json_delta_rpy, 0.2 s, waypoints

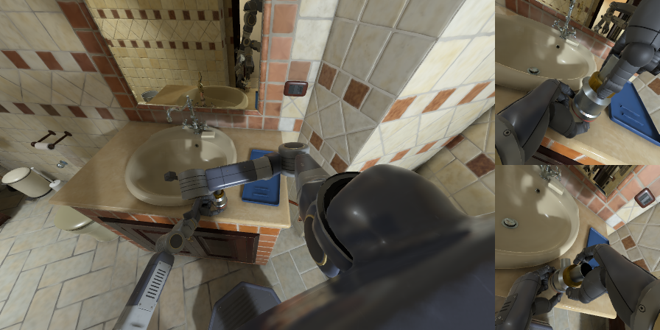R 457 -148 122, 0 0 -100, 64 -77 0, 51, tips 15 13 124, 24 79 126, 6 79 126, -10 42 56, -22 42 51. L 458 -137 28, -11 -86 -50, -99 13 0, 32, tips 16 -15 124, 15 -79 125, 6 -45 63, -10 -42 56, -22 -41 51. Base. Head -35 48. Camera 99 -45 670, 55 -38 -75, -57 -82 0

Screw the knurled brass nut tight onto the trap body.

{"right": {"position": {"x": 1.1, "y": -0.2, "z": 0.6}, "rotation": {"roll": 0.0, "pitch": 0.0, "yaw": 18.4}, "grip": 0.59, "thumb": {"thumb_x": 0.0, "thumb_y": -2.2, "thumb_z": 0.0}, "index": {"index_x": 0.0, "index_y": 4.0, "index_z": 0.0}, "middle": {"middle_x": 0.0, "middle_y": 3.9, "middle_z": 0.0}, "ring": {"ring_x": 0.0, "ring_y": -1.0, "ring_z": 4.0}, "little": {"little_x": 0.0, "little_y": -1.6, "little_z": 3.1}}, "left": {"position": {"x": 0.0, "y": 0.1, "z": 0.4}, "rotation": {"roll": 0.0, "pitch": 0.1, "yaw": 0.0}, "grip": 0.18, "thumb": {"thumb_x": 2.0, "thumb_y": -33.0, "thumb_z": -9.0}, "index": {"index_x": 3.5, "index_y": 31.3, "index_z": -8.0}, "middle": {"middle_x": 0.0, "middle_y": -0.1, "middle_z": 0.0}, "ring": {"ring_x": -0.1, "ring_y": -0.2, "ring_z": -0.3}, "little": {"little_x": 0.4, "little_y": 0.0, "little_z": 0.0}}}
